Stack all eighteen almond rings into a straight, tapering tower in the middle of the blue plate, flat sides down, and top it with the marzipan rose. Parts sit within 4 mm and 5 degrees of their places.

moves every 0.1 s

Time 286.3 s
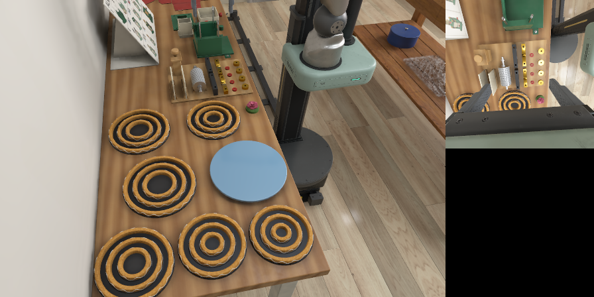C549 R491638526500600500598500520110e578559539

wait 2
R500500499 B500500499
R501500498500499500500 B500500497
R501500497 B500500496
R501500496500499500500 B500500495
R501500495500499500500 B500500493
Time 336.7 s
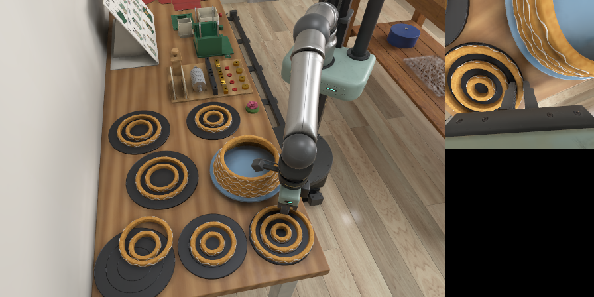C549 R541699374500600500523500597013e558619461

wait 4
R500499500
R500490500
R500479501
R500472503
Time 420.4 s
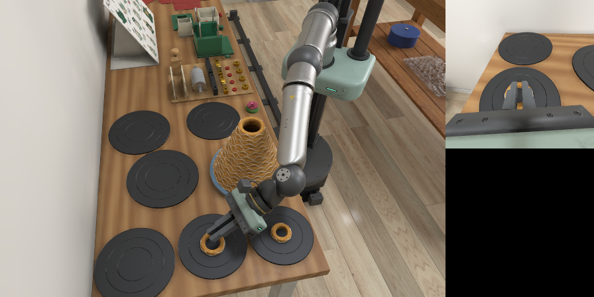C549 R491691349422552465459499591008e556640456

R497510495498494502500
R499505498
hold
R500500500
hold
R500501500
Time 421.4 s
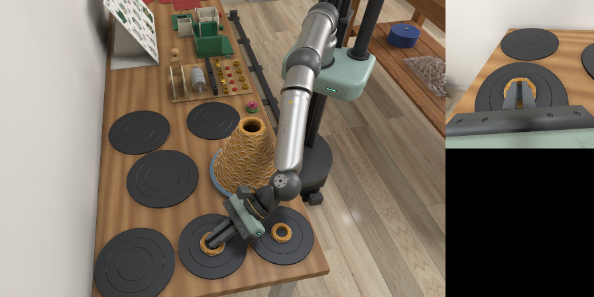C549 R490697348423550461455500590008e556641456

R500501500
hold
hold
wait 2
R500495500
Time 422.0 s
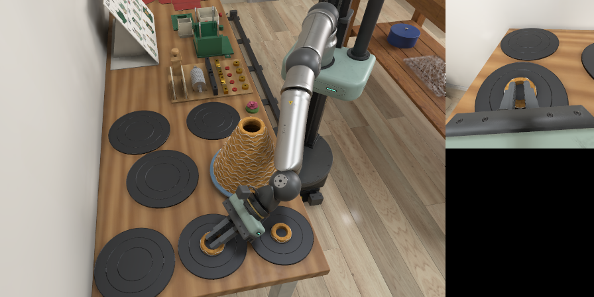C549 R490696348423550461455500590015e556641456

R500487500
R501476502500500501500e496482505
R502469505
R504460510
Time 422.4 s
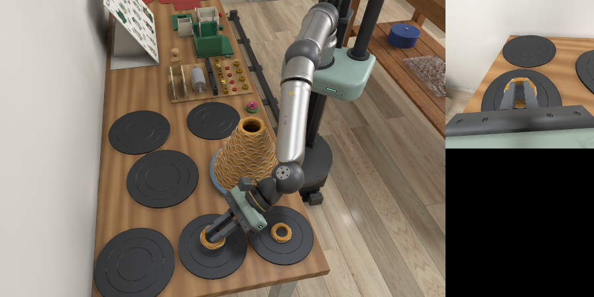C549 R491687349422550461455500589015e554634457

R507454516
R510454523
R512458529
R514462533
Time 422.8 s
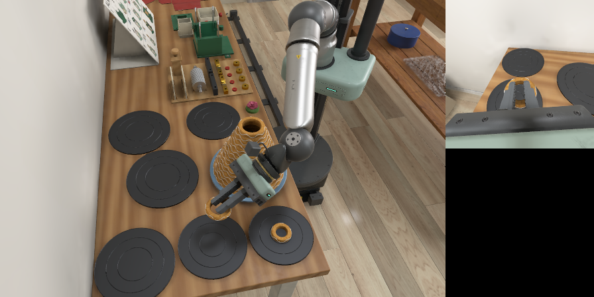C549 R495667359422549461455500589015e555609466

R515464535e504450532
R517467537
R517470540
R519474541
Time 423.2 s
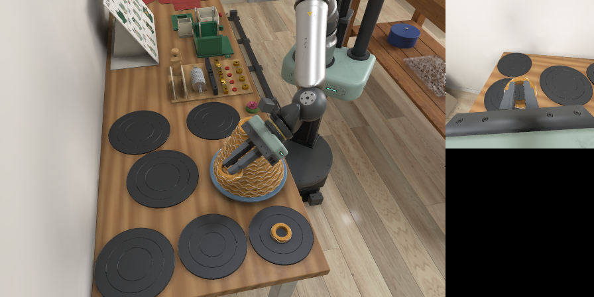C549 R502652376422549461455500589015e558588481

R518477542
R519481544
R520485544
R519493540
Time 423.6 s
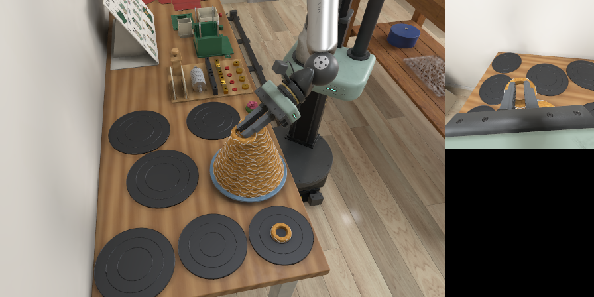C549 R511644395422549461455500589015e566573498

R516501534
R509508522
R504511510
R502509503
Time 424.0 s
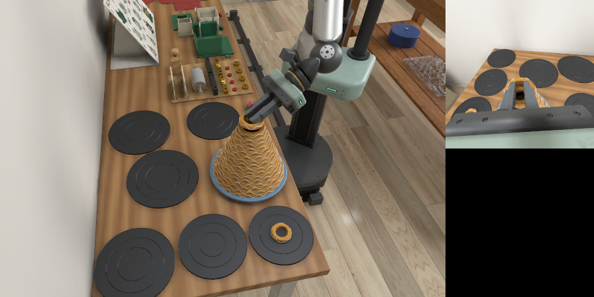C549 R515645406422549461455500589015e570568504

hold
hold
hold
R500505500e495502499
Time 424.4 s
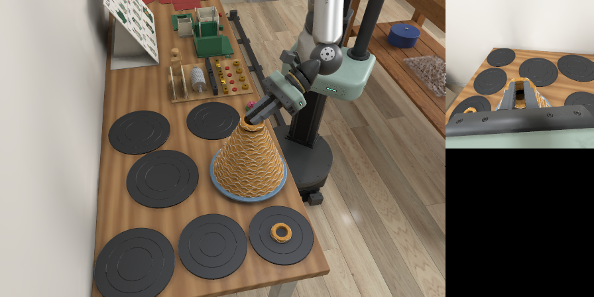C549 R516647406422550461455500589015e570568504

R499509499
R499508499
hold
hold
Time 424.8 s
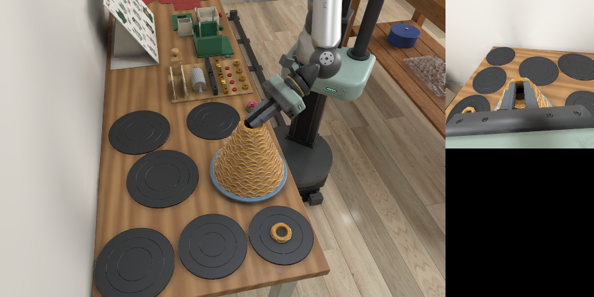C549 R515649406422550461455500590015e568569503

R500501500500500499495
hold
R500500500500500500497
R500500500
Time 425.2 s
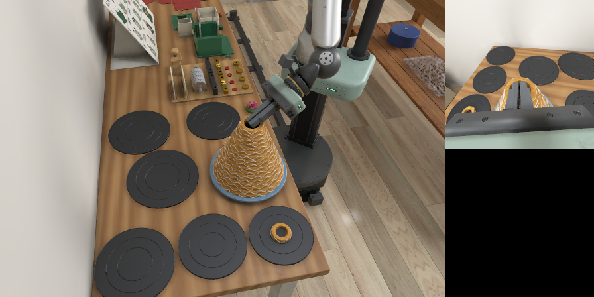C549 R515650406423550461455500590003e568569503

R500500500500500500506
hold
hold
hold
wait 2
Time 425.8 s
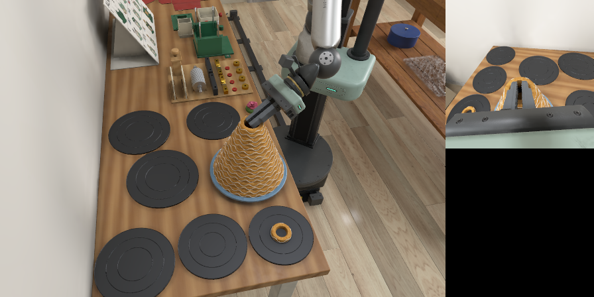C549 R515650406423550461455500590008e568569503

R500494500
R500487499500499500500
R502481493501498498500
R505480485503497494540
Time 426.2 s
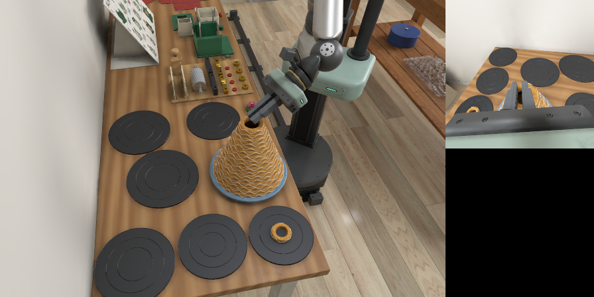C549 R516643404425553461454500589008e569568505

R510489471505495491540
R514500458505494490540
R516512453506494490514
R516519455506494490500
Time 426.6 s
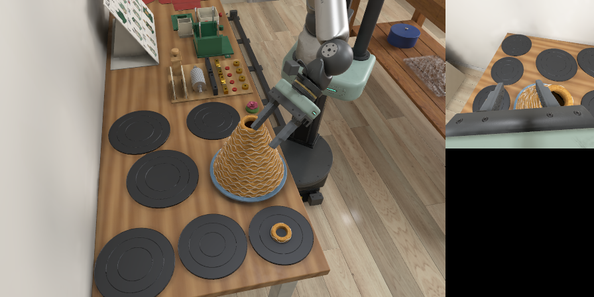C549 R523645386437567460446500584060e564574497

R515525458506494491500
R514530460506494491500
R514534463506494490500
R512537466507494490500
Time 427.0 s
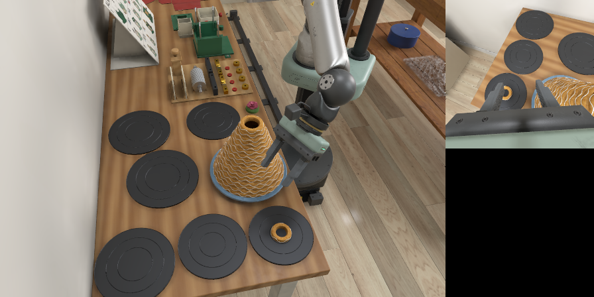C549 R528657371450578462440500580060e558589481

R512540470507494491500
R511544474507494491500
R509546479507494491500
R507547484507494492500
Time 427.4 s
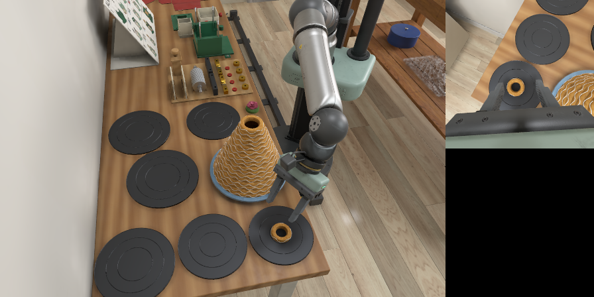C549 R533679358467589469432500573060e555609467

R506543489506494493500
R503537494505495494500
R502527498504497495500
R502518500503498497500
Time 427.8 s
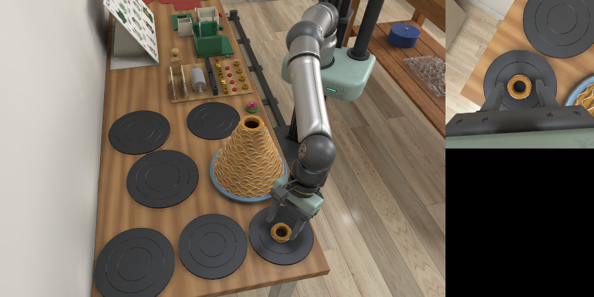C549 R535692356475593474428500569060e554624460

R501509500
hold
hold
R500505500
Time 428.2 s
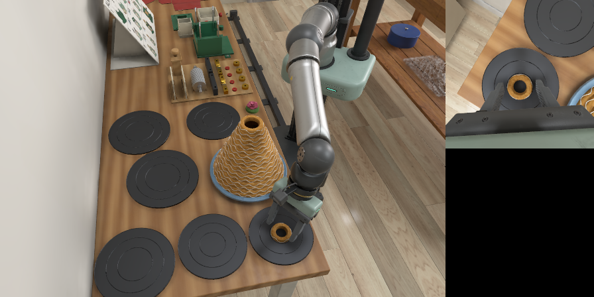C549 R535695356477594475427500568060e554625460

R500510500e496506500
R500509500
R500504500
hold
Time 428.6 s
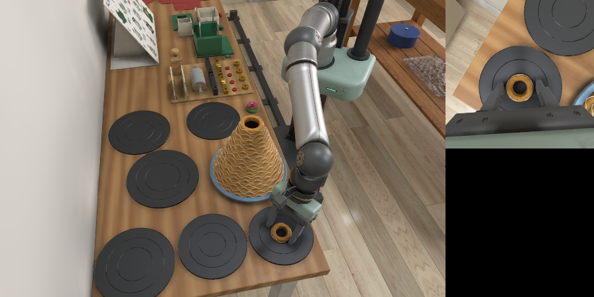C549 R535698356477594475427500568060e553627459

R500500500500501500482
hold
hold
hold
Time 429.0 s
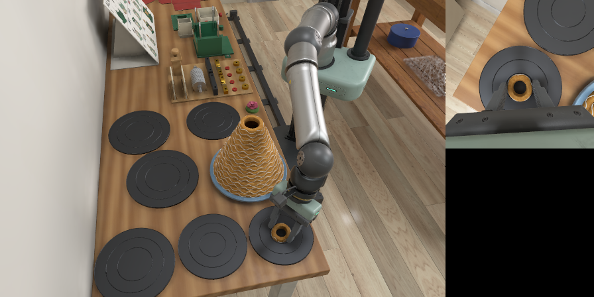C549 R535698356476594475428500569047e554627459

hold
hold
hold
R500494500
R500486500
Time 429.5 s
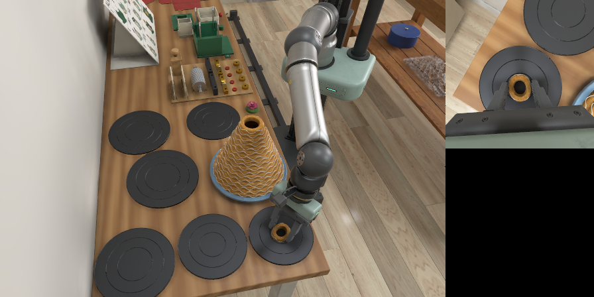C549 R535697356476594475428500569044e554627459

R500477501
R499470502
R498460504500501500500
R498453507
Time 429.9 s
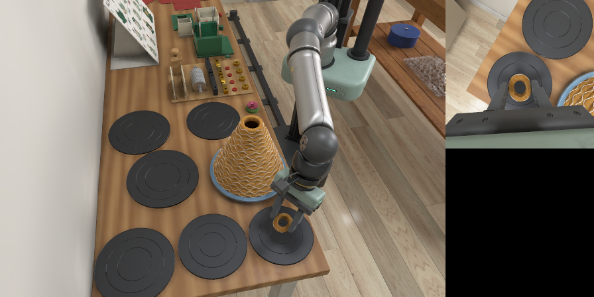C549 R535684357476594475428500569044e554621461

R496450510500502500500
R494451514
R493454520500501500500
R491456525500501500500
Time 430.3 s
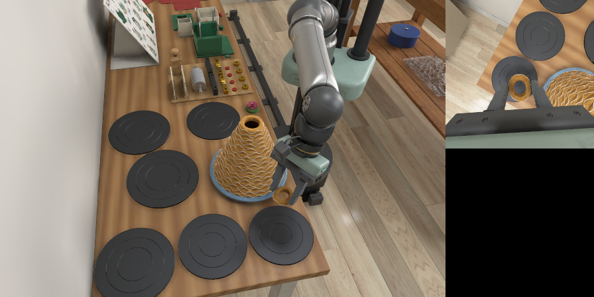C549 R533662363476594475429500571044e554608468

R489461531501502499500
R487467536e485466534
R485473540500501500500e484465540
R484479544500502500500
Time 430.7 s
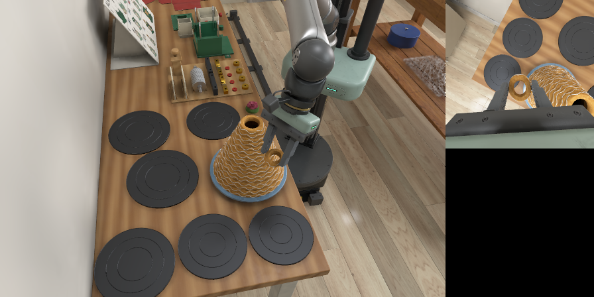C549 R526647379475594476431500572044e548592483

R485487546
R483493546500501500500
R484498542500502500500
R488502536
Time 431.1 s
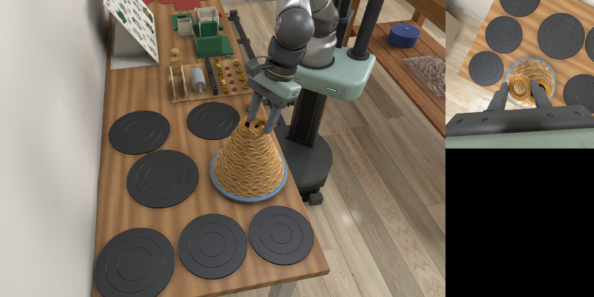C549 R519643398474594476433500574044e545579502

R491506525
R494506515
R498504506
R500501502
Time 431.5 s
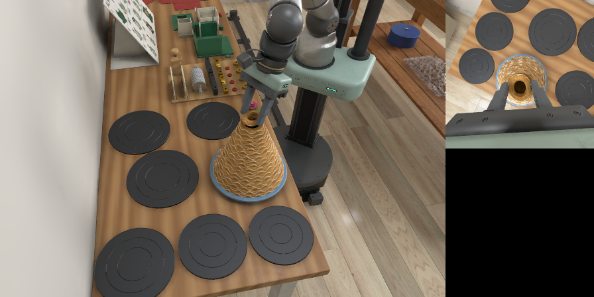C549 R517645406475594477433500574044e545576508

hold
hold
R500505500
R500509500501501500500
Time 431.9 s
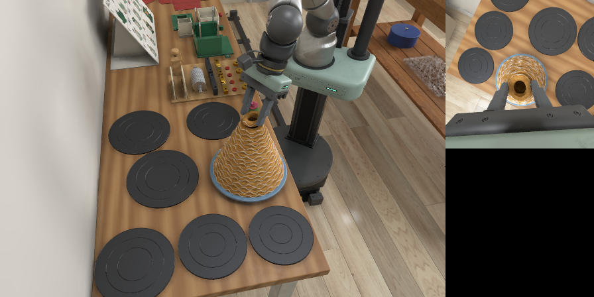C549 R517647406475594477433500575044e545576508

R499507500
R499503499500500500516
R500501500
hold
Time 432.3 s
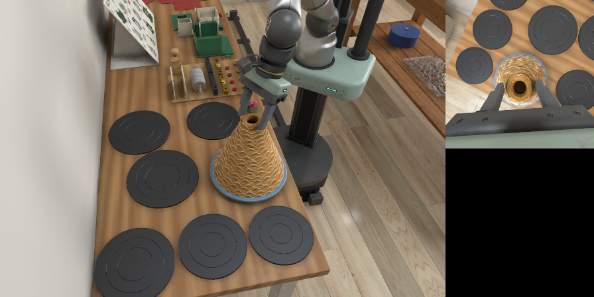C549 R517648406475594478434500575060e545576507

hold
hold
hold
R500494500
R500487501
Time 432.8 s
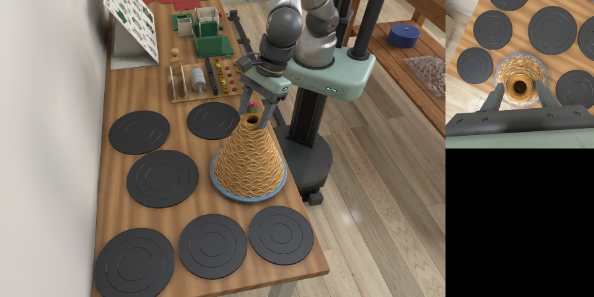C549 R517646406475594478434500575060e545576507

R501481506500502499500
R502480514501504498495
R503491528503505497500
R504506540503506496500
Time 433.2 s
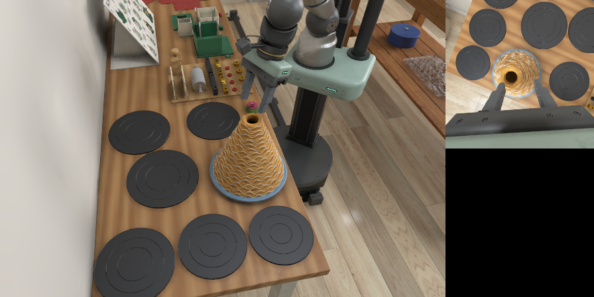C549 R517640413476595481437500578055e548572513

R504517544503507495500
R505522542503506495500
R505526540503506495500
R505528540503507496500
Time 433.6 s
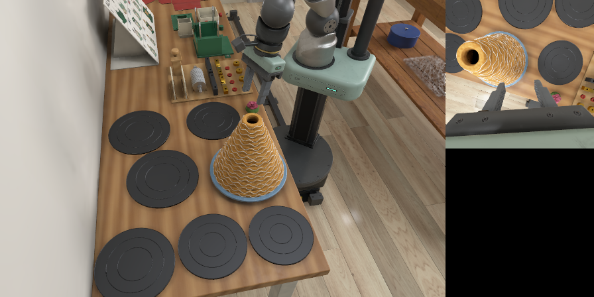C549 R519651434482598487447501585055e553567523

R505530539503507496500e505495515
R505530537503506495500e503497513
R504530537503506495500
R505531536503506495500
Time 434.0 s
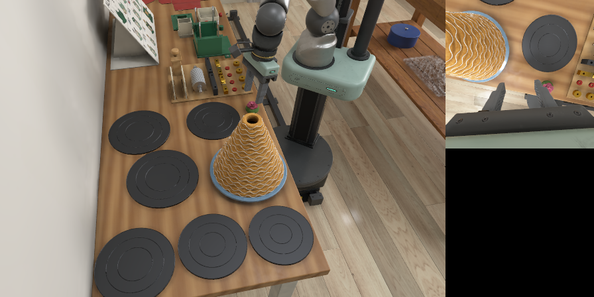C549 R521665451488599493455500589055e556564530

R504532536503507495500
R504532536502507495500
R505533535502506495500
R504533533502506495500
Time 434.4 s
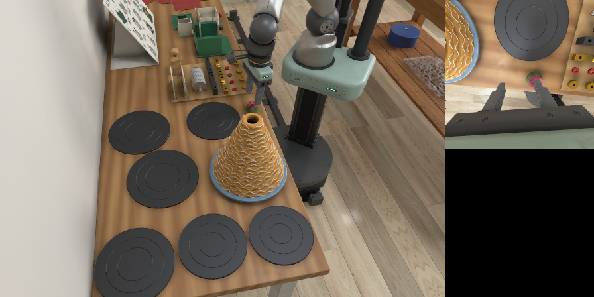C549 R523680467495600497465501594055e555564533

R503530528502506496500
R504525524502505496500
R503520516501503497500
R501514509501502498500
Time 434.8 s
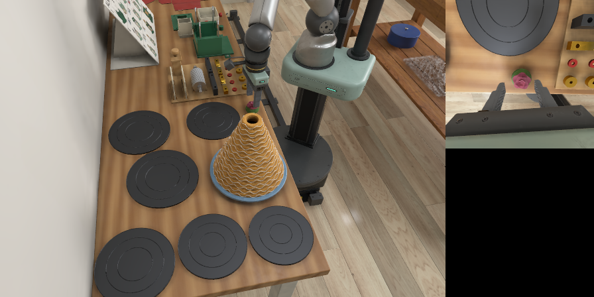C549 R524690476500600500471500596055e550566534

R501507504
hold
hold
hold
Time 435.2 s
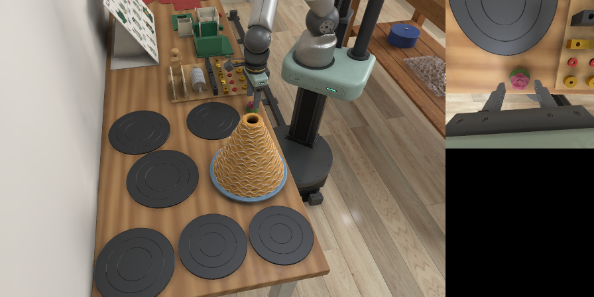C549 R525691476500600500472500596055e549567533

R500510500
R500520500
R500521500
R501515500
